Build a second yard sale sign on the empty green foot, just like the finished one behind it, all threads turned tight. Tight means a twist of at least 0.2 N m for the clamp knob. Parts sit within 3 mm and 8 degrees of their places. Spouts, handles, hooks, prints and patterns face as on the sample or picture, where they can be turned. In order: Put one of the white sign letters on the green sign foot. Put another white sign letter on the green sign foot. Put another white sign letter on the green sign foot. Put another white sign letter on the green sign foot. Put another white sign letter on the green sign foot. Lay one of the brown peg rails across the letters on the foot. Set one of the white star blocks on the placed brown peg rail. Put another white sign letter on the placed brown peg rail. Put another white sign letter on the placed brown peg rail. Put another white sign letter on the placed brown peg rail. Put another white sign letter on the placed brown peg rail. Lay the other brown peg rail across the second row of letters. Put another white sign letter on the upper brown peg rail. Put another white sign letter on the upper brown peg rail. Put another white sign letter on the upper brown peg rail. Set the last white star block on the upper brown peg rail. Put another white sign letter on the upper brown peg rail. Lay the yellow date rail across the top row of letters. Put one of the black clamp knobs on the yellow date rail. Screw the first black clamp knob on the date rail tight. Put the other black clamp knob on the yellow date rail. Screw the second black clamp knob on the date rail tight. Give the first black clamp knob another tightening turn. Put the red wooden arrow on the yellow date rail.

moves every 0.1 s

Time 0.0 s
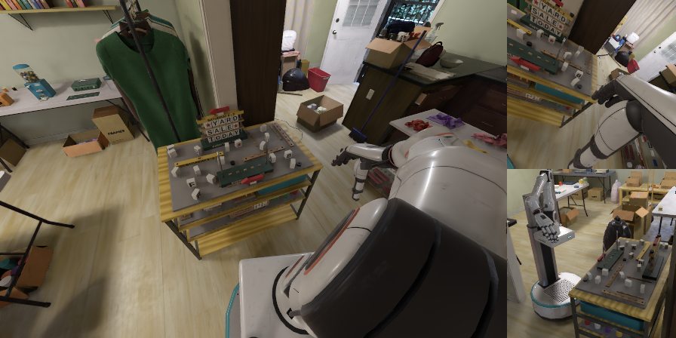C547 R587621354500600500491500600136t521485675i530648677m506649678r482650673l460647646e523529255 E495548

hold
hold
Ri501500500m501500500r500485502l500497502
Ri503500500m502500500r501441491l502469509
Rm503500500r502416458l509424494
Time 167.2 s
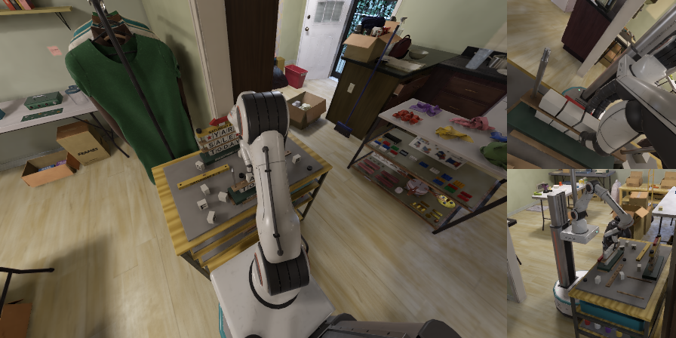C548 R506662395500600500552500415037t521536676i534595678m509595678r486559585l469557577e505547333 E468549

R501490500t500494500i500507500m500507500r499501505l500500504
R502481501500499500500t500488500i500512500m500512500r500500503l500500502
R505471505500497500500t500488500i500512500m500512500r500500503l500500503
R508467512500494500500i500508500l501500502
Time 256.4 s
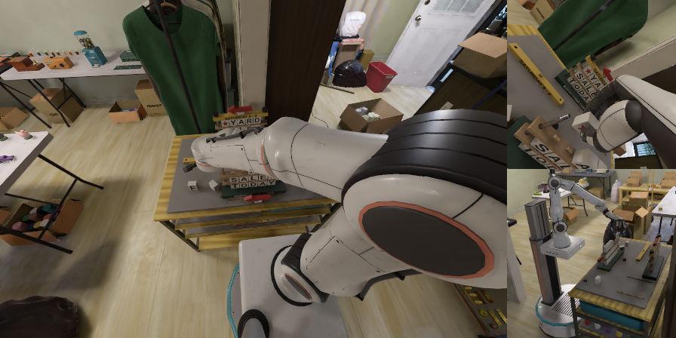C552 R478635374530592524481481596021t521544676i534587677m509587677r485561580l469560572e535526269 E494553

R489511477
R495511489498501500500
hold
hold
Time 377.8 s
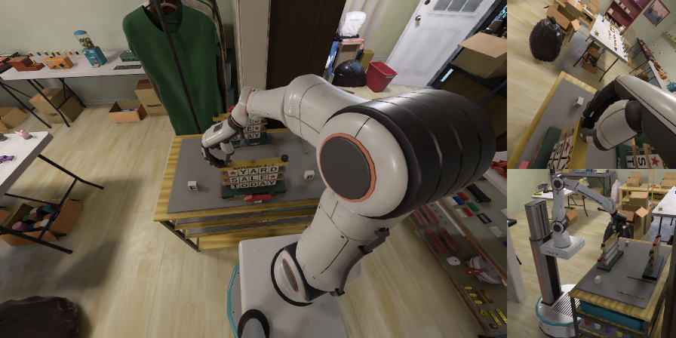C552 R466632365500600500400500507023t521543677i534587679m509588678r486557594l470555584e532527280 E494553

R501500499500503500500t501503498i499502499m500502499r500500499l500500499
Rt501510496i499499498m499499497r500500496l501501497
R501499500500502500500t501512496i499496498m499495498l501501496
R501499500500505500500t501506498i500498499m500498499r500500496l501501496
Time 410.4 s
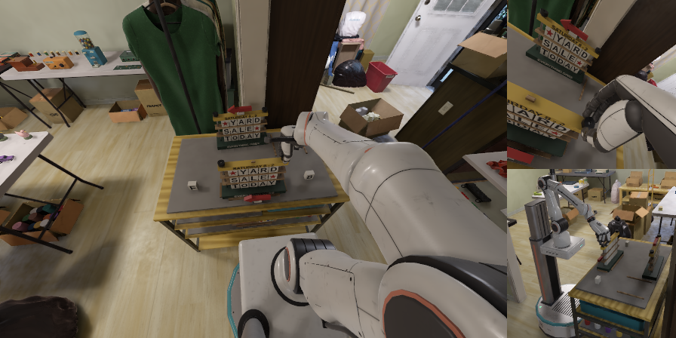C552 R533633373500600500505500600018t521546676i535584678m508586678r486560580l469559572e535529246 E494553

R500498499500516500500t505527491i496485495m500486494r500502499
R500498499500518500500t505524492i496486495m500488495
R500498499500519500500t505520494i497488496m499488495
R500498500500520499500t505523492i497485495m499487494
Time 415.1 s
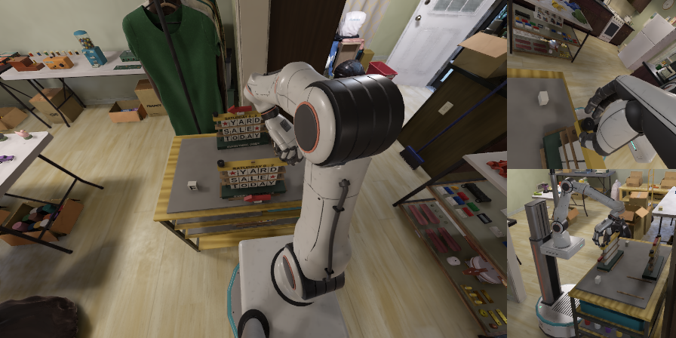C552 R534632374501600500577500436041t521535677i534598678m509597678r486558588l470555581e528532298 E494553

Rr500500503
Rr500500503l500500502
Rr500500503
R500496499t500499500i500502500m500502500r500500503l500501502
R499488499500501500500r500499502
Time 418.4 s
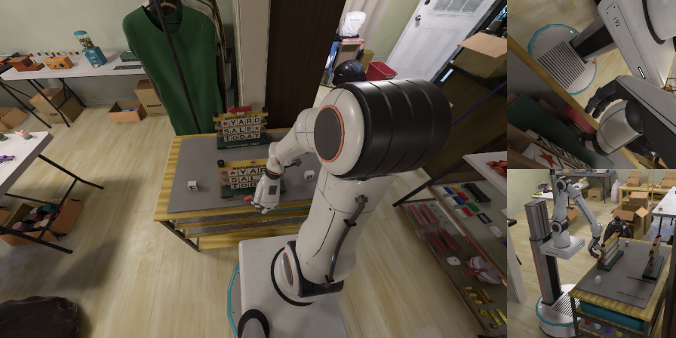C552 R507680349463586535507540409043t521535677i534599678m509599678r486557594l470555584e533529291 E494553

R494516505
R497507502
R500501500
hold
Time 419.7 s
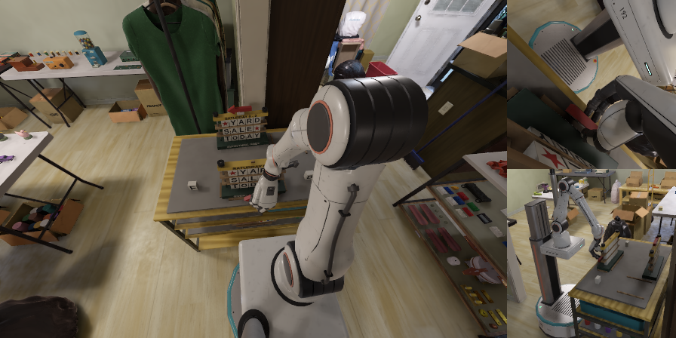C552 R506683350463586536507541409023t520544677i533589677m509586677r486557592l470556583e532531296 E494553

Rt502513497i499492499m500495499r500501496l500500497
Rt502514497m500495499
Rt502515496m500494498r499501497l500500498
R500500500t503516496i499492498l500501498
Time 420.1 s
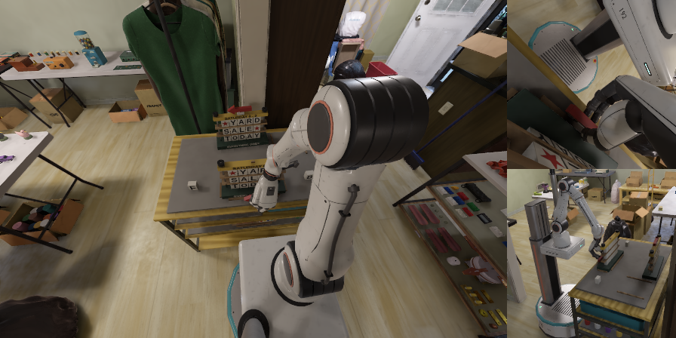C552 R506683350463586536507541409021t520544677i534588678m509585678r486558588l470556580e532531295 E494553

R500492500t503517496m499493497r499501498
R500481501
R500467502500499500500i499491497m499491496r500501498l501500498
R500456501t501514496i499490497m500490496
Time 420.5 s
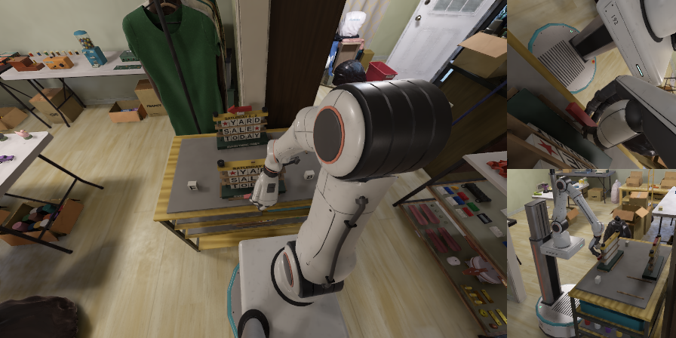C552 R506675350463586535507541409015t521549676i534587678m509585678r486559586l469557578e533529288 E494553

R500449500499499500500m500490495r500501498
R499447501t501516495m499490495r500501498l500501498
R498446503498499500500t501517494m499489495r500501497l500501498
R498446504t501518494i498490497r500501497l500501498
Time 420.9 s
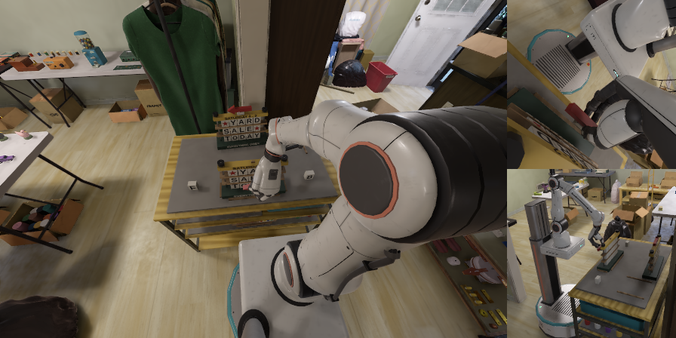C552 R506652350462586534508540409014t521549676i534585678m509584677r486560583l469558575e535526273 E494553

R498447507498499500500i498491497r500501497l500501498
R497449510498499500500l500501498
R495451517r499501498
R493455524
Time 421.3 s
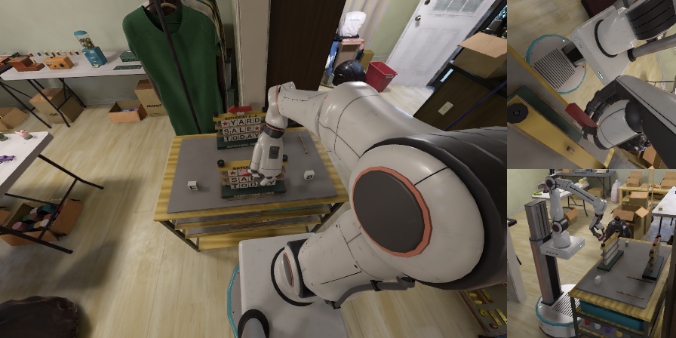C552 R505632353462587532509538408014t521549676i534585678m509584677r486560581l469559573e536526268 E494553

R491466532500501499500m499489495
R489479536502502499500
R491496528
R496509514502501500500
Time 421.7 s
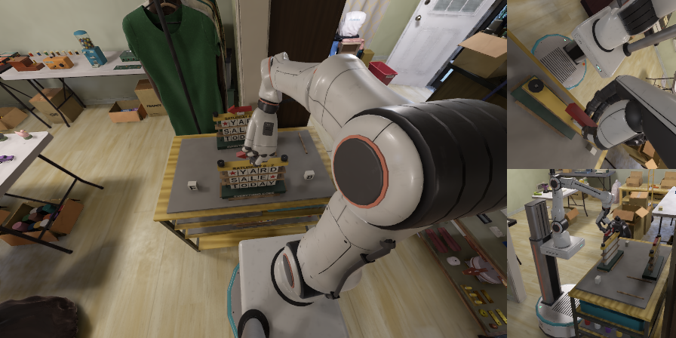C552 R500620367464587533508538408014t521549676i534585678m509584677r485561580l469559573e534527278 E494553

R499509505
hold
Rt501515496i499492498r500501499l501500499
Rt500511497i499494498m500491496
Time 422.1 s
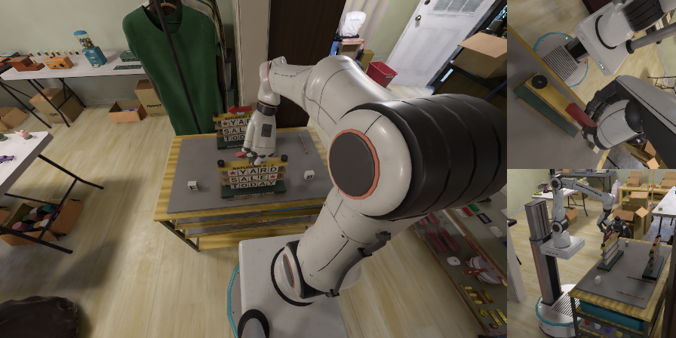C552 R500623369464587534508539408014t521549676i534585678m509584677r485561580l469559573e534527279 E494553

hold
R501499501496499500500
R501499502492499499500
R500500503488499498500
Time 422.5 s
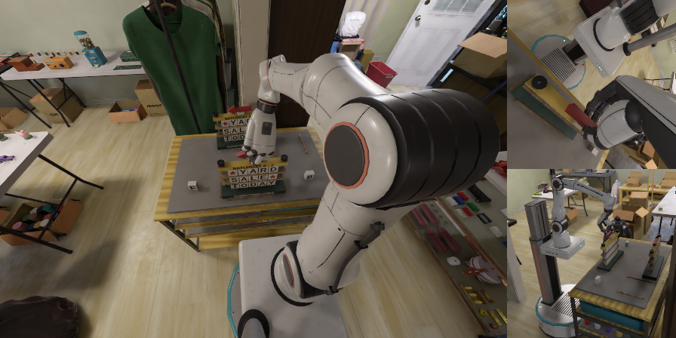C552 R500623369464588531509536407015t520548676i534585678m509584677r485561579l469559572e533528283 E494553

R500500503485499497500t500514496i499493498m499490495
R500500503487498497500t500516495m499489495
R500502502490499498500t501517495i499492498
R500505500
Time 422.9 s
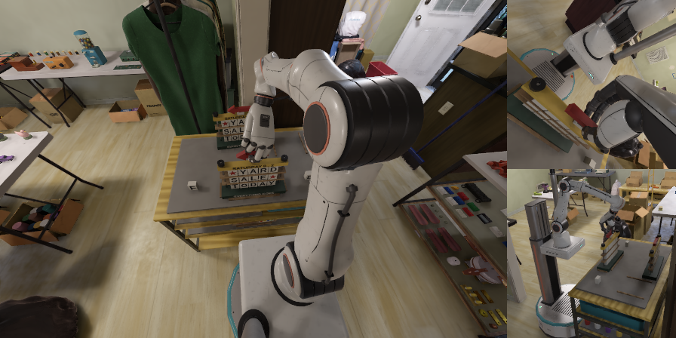C552 R500623369467594512512517402015t520548676i534585678m509584677r485561579l469559572e530531296 E494553

R501508500499500500500m499489494
R501508499t500510498i499496499m499491496
R501507499
R501507499t500510497m499492496
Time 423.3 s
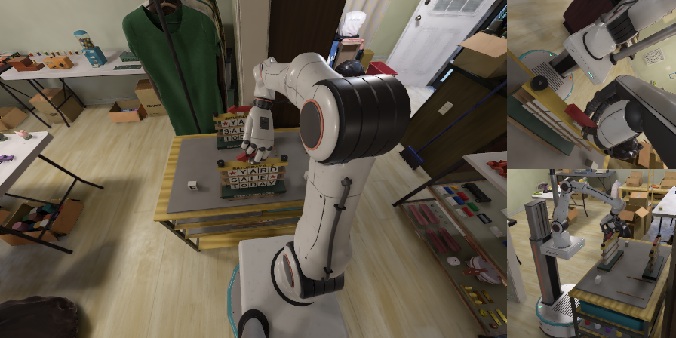C552 R500627369468594509512514402015t520547677i534585678m509584677r485561579l469559572e530532299 E494553

R501507499t500510497m500493497
R501504499t500509497i500497499m500494497
hold
Rt500511497i500496498m500493497
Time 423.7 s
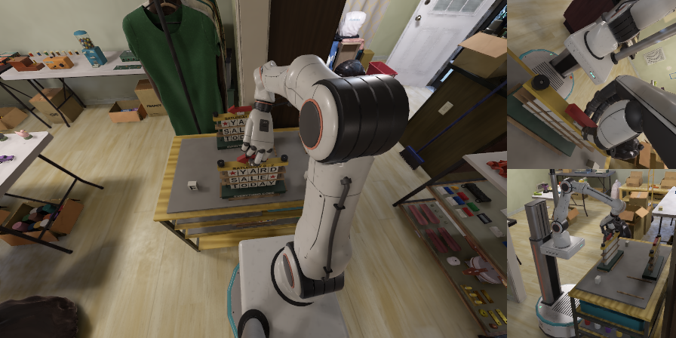C552 R500629369468594510512514402015t520547677i534585678m509584677r485561579l469559572e530532299 E494553

Rt500510497i499496499
Rt500508498i499497499m500494498
Rt500503499i500499500m500498499
Rt500499500i500501500m500501500
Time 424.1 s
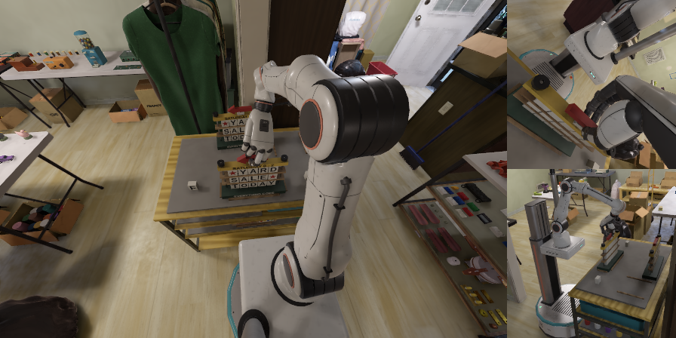C552 R500629369468594510512514402016t520547677i534585678m509584677r485561579l469559572e530532299 E494553

R501498499t500498500i500501500
Rt500498500i500502500m500502500
Rt500498500i500503500m500502500
Rt500495500i500506500m500506500r500499502l500499502
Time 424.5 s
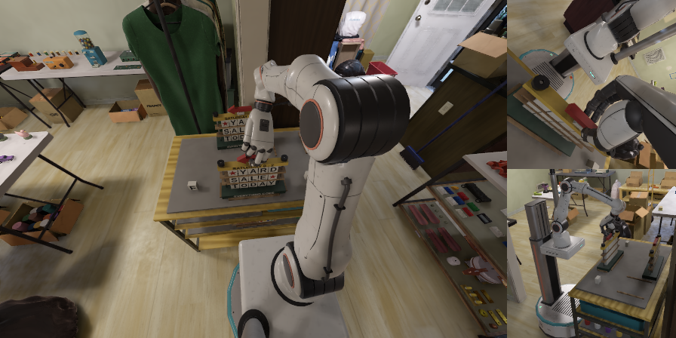C552 R500628369468594510512514402021t520545677i534588678m509587677r485561579l469559572e530532299 E494553

Rt501494500i500506500m500507500
Rr500497508l500499506
Rm500503501r500498505l501497509
R500498499t501498500i500502500m500502501r500498509
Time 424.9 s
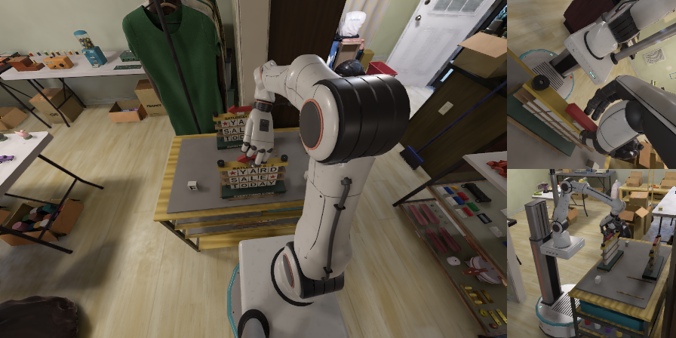C552 R500629369468594510512514402032t521539677i534593678m509593677r486558586l469557578e530532299 E494553

R500491500t501493500i500507500m500507501r500499507l501500504
R501481500t500489500i500511500m500511500r500499506l501500503
R501469499t500491500r500500503
R501460499r500500502
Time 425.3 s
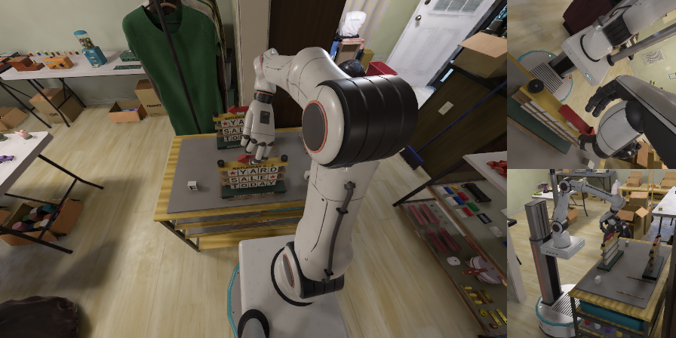C552 R500618369467594510512514402053t521529677i534604678m509604678r486557593l469556584e531531297 E494553

R501457500499500500500l501499501
R500458500
R500469500
R500478499
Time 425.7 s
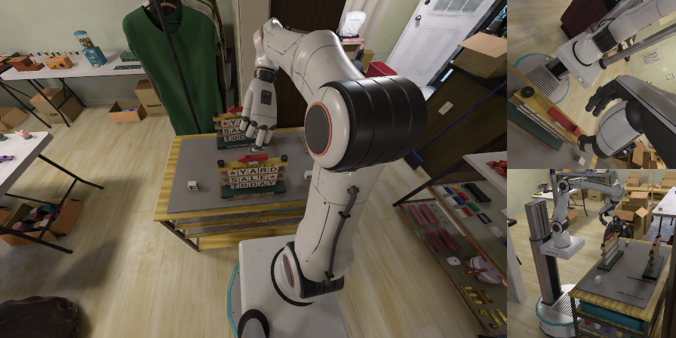C552 R500603369467594509512514402055t521528677i534605678m509605678r486557594l470555584e531530295 E494553

R500489499
hold
hold
R501499500
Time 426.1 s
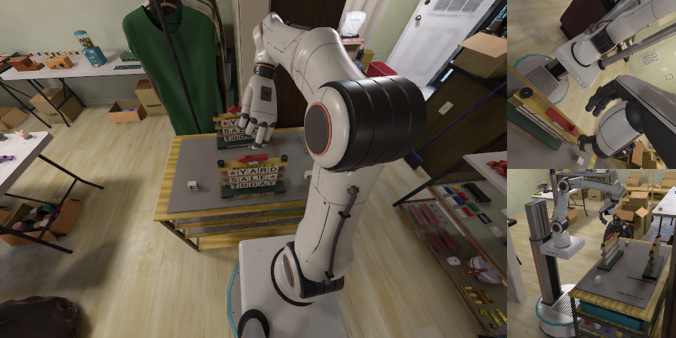C552 R500601369468594509512514402055t521528677i534605678m509605678r486557594l470555584e531530295 E494553

hold
hold
hold
hold
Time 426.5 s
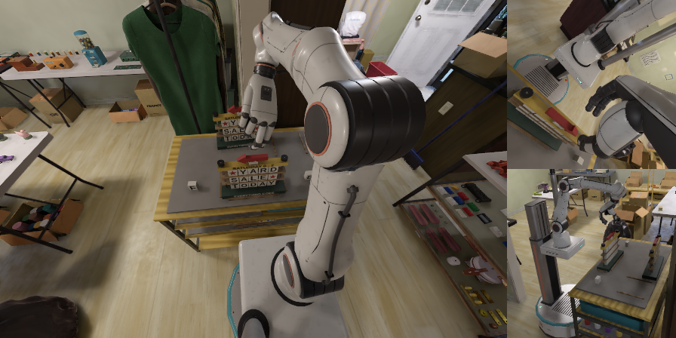C552 R500601369467594509512513402055t521528677i534605678m509605678r486557594l470555584e531531295 E494553

hold
hold
hold
hold
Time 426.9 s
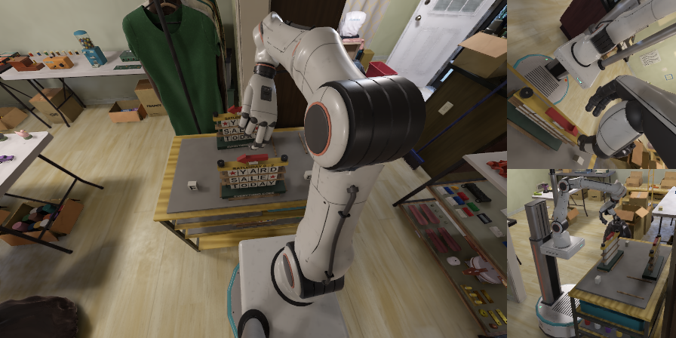C552 R500601369467594509512513402055t521528677i534605678m509605678r486557594l470555584e531531295 E494553

done
